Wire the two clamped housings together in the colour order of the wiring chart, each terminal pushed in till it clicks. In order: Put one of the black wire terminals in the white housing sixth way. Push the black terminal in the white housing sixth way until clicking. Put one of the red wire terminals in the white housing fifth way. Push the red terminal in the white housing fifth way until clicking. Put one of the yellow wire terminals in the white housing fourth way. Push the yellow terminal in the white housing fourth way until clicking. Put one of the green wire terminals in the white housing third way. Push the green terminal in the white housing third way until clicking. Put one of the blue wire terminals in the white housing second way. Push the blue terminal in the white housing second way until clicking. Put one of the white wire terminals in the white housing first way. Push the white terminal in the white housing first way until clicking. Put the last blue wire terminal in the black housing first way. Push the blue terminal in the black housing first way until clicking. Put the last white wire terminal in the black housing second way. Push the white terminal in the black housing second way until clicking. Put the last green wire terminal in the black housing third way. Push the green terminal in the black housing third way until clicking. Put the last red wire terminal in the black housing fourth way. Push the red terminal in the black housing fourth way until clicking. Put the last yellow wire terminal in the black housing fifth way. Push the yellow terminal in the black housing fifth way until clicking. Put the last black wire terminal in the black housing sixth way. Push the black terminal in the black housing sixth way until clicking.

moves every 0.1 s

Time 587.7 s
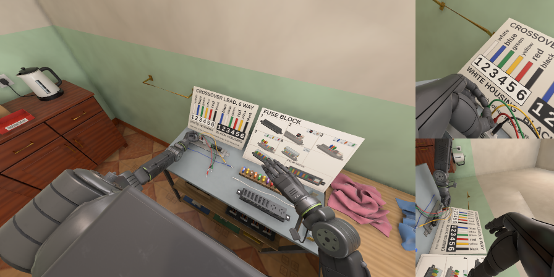C550 R560613304511563577429451551080t513490603i518589604m503590605r489590602l476588586e575621190 L487659390588528538539500408000t514469592i516455592m506463559r492466552l482467547e431615292 E529550

L501490499r500500501
L502489500m500500501
L503492500500500500500
Lr500500501l500500501
L501498499
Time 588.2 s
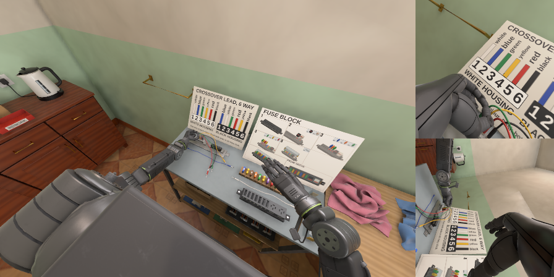C550 R560613304511563577429451551080t513490603i518589604m503590605r489590602l476588586e575621190 L488657390588528538539500408000t515467590i516457592m506463560r492466553l482467548e430616291 E529550

Lt500499500
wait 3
Lt500498499i500502498m500500501
Lt501494497i501506496m499500500r500500499l501500499
Lt501490495i502510494m500500498r500500498l501500498
Lt502487493i503512492
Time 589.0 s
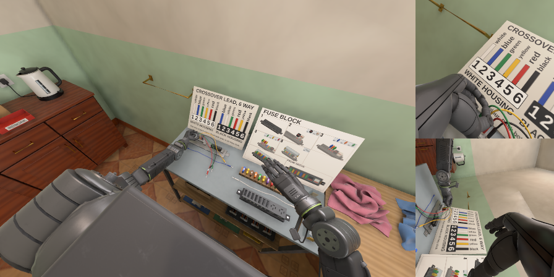C550 R560613304511563577429451551080t513490603i518589604m503590605r489590602l476588586e575621190 L488657390588528538539500408000t515466590i516457592m505463560r492466553l482467548e430616291 E529550

L500501499m500500497r500500498l500500498
L500503499t502487492i503512491m500500497r500500498l500500498
L499505499r500500498
L499507499t502489493i503511492m500500497r500500498l500499498
L498510498t502488493i503512492r500500498
